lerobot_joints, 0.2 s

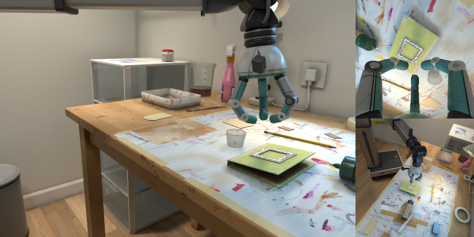R joints 84 222 234 -7 -84 -132, 120 -921 84, -10 -12 -99, 66 74 -16, 30, tips 0 -23 132, 20 11 133, -20 12 133. Torso joints 597. Camera -435 -808 241, 96 11 -27, 12 -99 2
{"j1.pos": 83.8, "j2.pos": 222.1, "j3.pos": 234.2, "j4.pos": -6.8, "j5.pos": -83.7, "j6.pos": -131.8, "grip.pos": 21, "thumb_x.pos": 0.0, "thumb_y.pos": -22.7, "thumb_z.pos": 132.5, "index_x.pos": 20.0, "index_y.pos": 11.2, "index_z.pos": 132.5, "middle_x.pos": -20.0, "middle_y.pos": 12.0, "middle_z.pos": 132.7, "t1.pos": 596.7}

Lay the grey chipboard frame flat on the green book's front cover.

{"j1.pos": 83.9, "j2.pos": 222.9, "j3.pos": 235.0, "j4.pos": -6.4, "j5.pos": -84.0, "j6.pos": -131.9, "grip.pos": 21, "thumb_x.pos": 0.0, "thumb_y.pos": -22.6, "thumb_z.pos": 132.5, "index_x.pos": 20.4, "index_y.pos": 11.4, "index_z.pos": 132.5, "middle_x.pos": -20.3, "middle_y.pos": 11.9, "middle_z.pos": 132.7, "t1.pos": 624.4}
